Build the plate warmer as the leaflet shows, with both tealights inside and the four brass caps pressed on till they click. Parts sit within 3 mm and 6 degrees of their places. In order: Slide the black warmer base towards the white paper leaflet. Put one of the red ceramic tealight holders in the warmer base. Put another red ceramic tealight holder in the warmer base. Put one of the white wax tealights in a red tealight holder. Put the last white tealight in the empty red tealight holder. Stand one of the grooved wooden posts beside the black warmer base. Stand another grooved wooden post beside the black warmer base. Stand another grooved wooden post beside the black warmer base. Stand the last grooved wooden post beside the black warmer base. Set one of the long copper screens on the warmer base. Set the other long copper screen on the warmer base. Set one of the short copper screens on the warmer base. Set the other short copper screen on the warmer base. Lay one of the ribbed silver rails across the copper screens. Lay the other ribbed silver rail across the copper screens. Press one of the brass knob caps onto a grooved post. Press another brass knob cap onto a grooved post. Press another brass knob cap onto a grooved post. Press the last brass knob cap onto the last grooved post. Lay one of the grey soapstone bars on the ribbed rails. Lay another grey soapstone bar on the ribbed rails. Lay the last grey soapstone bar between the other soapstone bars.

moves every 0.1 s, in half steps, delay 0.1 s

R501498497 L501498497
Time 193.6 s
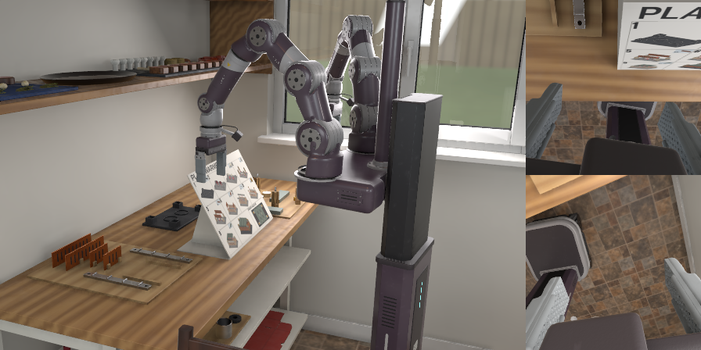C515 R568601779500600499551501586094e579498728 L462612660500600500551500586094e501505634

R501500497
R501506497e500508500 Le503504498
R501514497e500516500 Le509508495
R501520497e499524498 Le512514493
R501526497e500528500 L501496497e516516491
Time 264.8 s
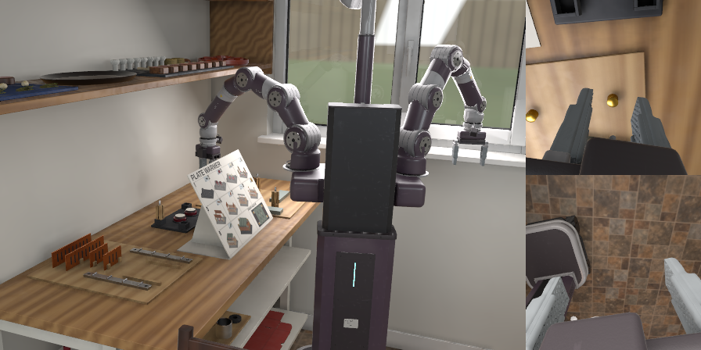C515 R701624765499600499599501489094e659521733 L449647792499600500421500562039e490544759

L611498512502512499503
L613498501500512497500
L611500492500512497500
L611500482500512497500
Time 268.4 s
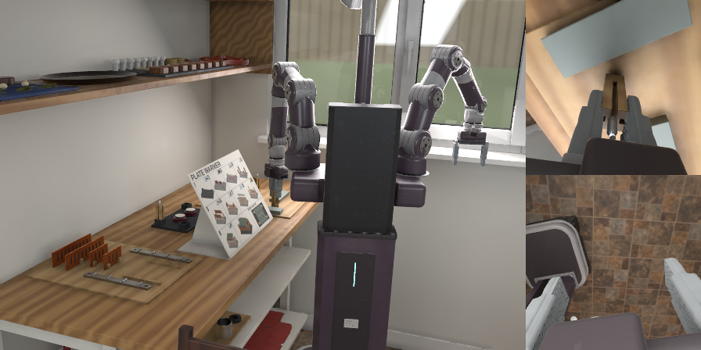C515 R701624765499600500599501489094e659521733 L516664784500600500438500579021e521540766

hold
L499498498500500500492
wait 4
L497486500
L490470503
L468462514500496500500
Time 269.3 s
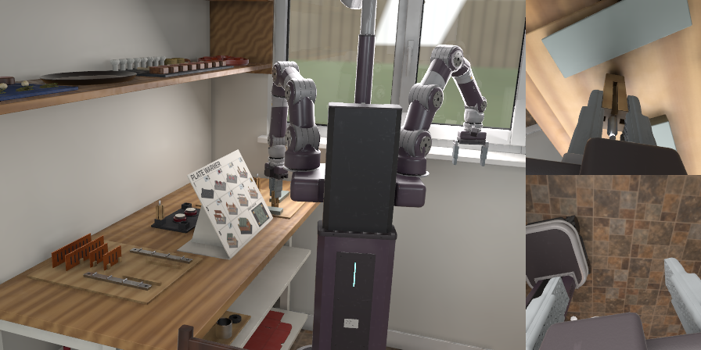C515 R701624765499600500599501489094e659521733 L516664783500600500438500579021e521539765

L443462525500494500500
L419472535500492500500
L401482541498490501500
L391490541498488501500
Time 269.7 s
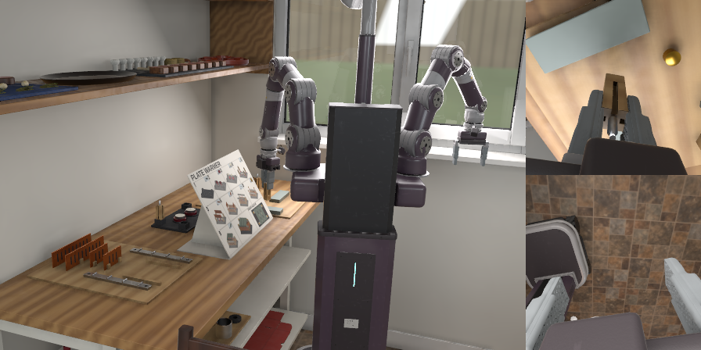C515 R701624765499600500599501489094e659521733 L506656788500600500435500576021e517536762

L389494538500488503500
L387496532501488502500
L386498527501490502500
L384498519500490503500
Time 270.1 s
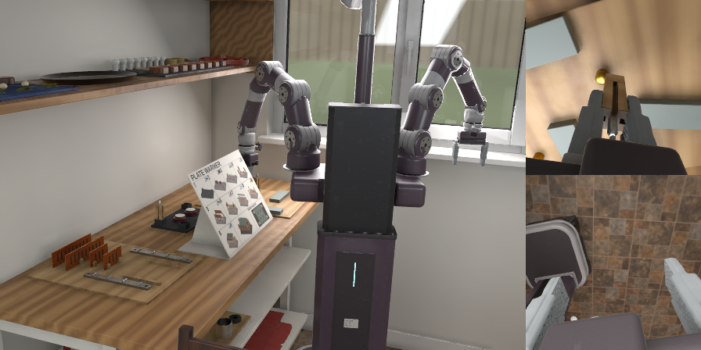C515 R701624765499600500599501489094e659521733 L483654797501600500429501571021e505540764

L384498511500490503500
L384498499500488503500
L386498485501488502500
L391496464502488503500
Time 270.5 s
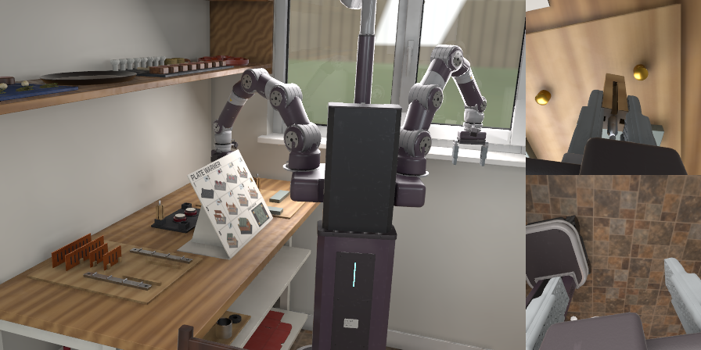C515 R701624765499600500599501489094e659521733 L459654799501600499424501565021e492548765

L398496446501488504500
L411496427500488503500
L427496412498490501500
L446496398498490501500
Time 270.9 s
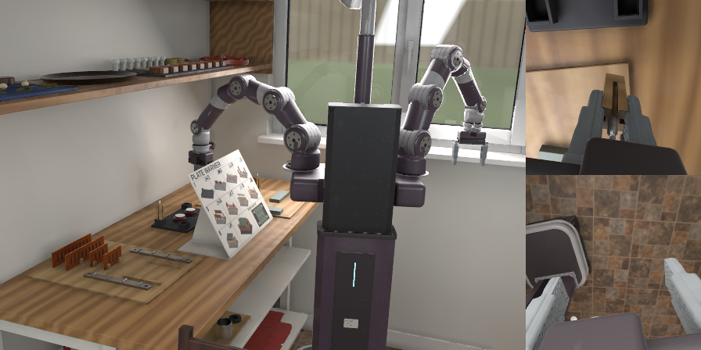C515 R700624765499600500599501489094e659521733 L438653789501600500419500558021e481552758

L461496390500490503500
L474496385498488501500
L485496382498488501500
L493496380498488501500
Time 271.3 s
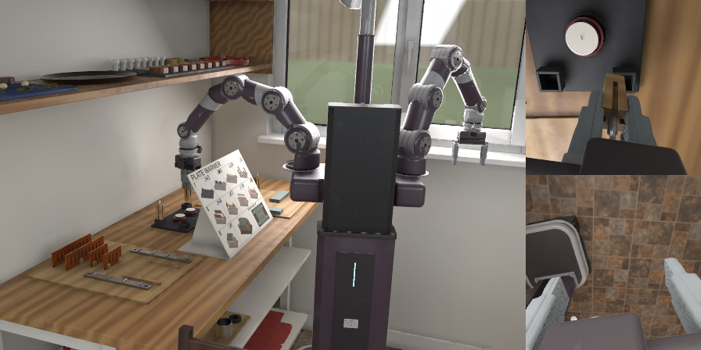C515 R700624765499600500599501489094e659521733 L429653768500600500415500552021e477550746

L501496380497490500500
L507496382499490498500
L510496383499488498500
L515502386497488500500
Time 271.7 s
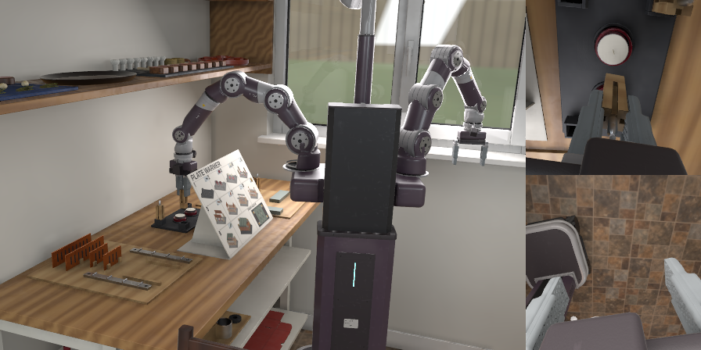C515 R700624765499600500599501489094e659521733 L428652743500600501411500546021e476546733

L515506396497490500500
L513514423498494501500
L510518450498496501500
L507514475
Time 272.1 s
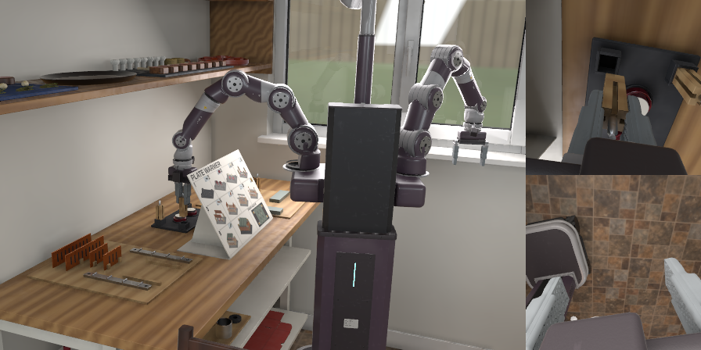C515 R701624764499600500599501489094e659521733 L430654723500600501408500539021e477545722

hold
hold
L501498502
hold
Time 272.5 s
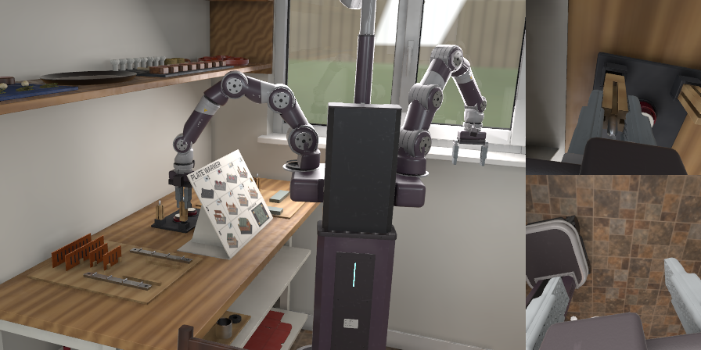C515 R700624765499600500599501489094e659521733 L431656720500600500408500538021e476546720

hold
hold
L503498500
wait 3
L500500500
L500506500
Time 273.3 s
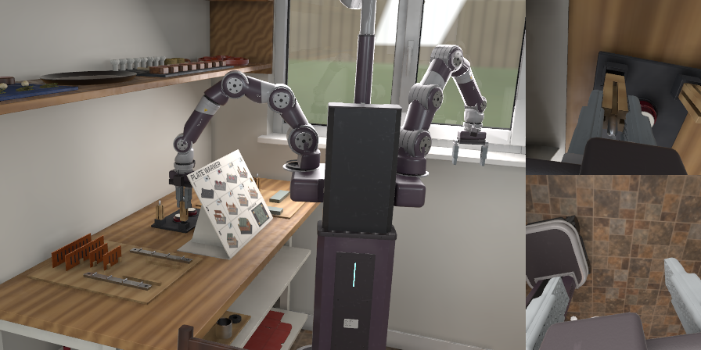C515 R700624765499600500599501489094e659521733 L431656720500600500408500538021e477546720

L500510500502498499500
L502510499
L502510499
L502510499
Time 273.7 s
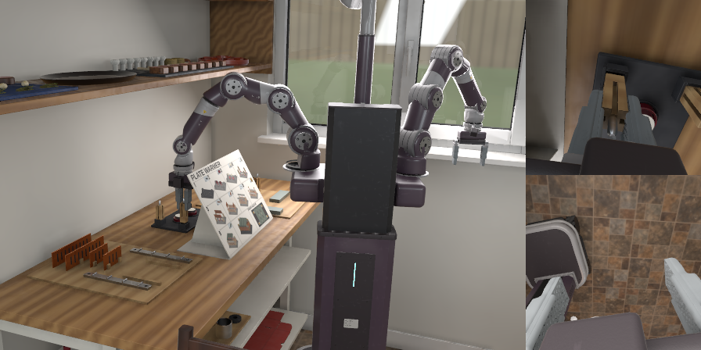C515 R700624765499600500599501489094e659521733 L431657720500600500407500538021e476547720

L500510500
L501510502
L501510502
L503510500
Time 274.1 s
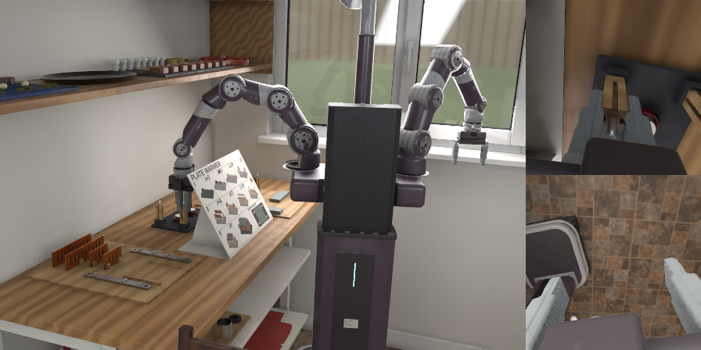C515 R700624765499600500599501489094e659521733 L431660720500600500407500538021e474549720

L502510499
L502510499
L500510500
hold
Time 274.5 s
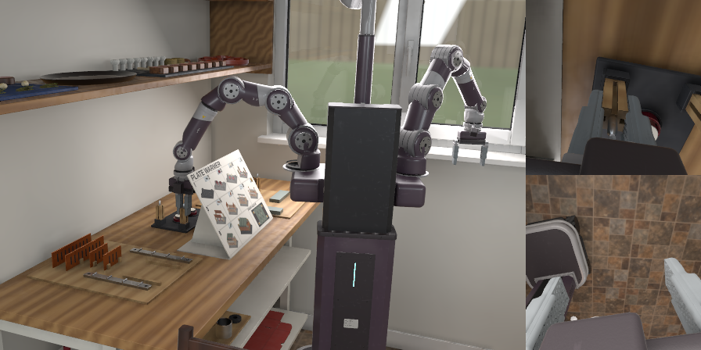C515 R700624765499600500599501489094e659521733 L431662720500600500407500538021e474551720

hold
hold
L503502500500500500511
hold
